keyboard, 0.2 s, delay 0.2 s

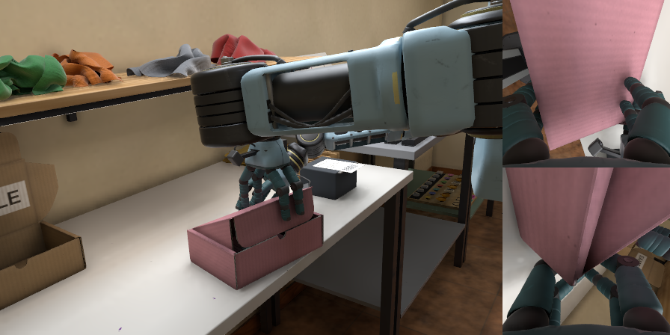R -29 380 913, -70 59 -40, -31 -76 -57, 0, tips 19 -7 131, 19 6 131, -19 4 131, -19 -9 131. L 21 328 807, 2 100 -4, -66 4 75, 100, tips 18 57 131, 19 -60 130, -19 -61 131, -19 57 131. Base. Camera 428, -2 30 96, 100 5 0

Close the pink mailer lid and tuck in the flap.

R> thumb 0 -1 0 index 0 1 0 L> d1 f1 x15 thumb 1 0 0 index 0 1 0 middle 0 1 0
